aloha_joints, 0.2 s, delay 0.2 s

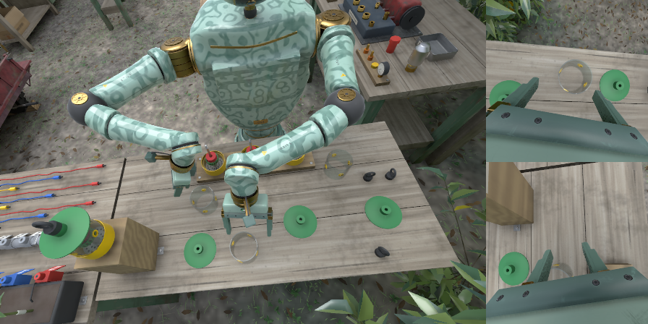R joints 110 53 -110 125 120 -127 16, 428 -313 935, 8 -46 -88, -99 -17 0, 57. L joints 100 -4 -95 66 95 -88 -88, 605 -84 945, 43 -6 -90, -15 -99 -1, 104. Torso joints 279. Base. Camera 758 -33 1581, -51 -7 -86, 8 99 -12
[1.748, -0.076, -1.664, 1.154, 1.650, -1.537, -1.541, 0.95, 1.925, 0.917, -1.920, 2.173, 2.093, -2.211, 0.285, 0.51, 0.279, 0.000, 0.000, 0.000]

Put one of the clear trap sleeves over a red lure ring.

[1.681, -0.144, -1.609, 0.951, 1.568, -1.381, -1.902, 0.95, 1.924, 0.917, -1.920, 2.173, 2.092, -2.210, 0.284, 0.51, 0.279, 0.000, 0.000, 0.000]
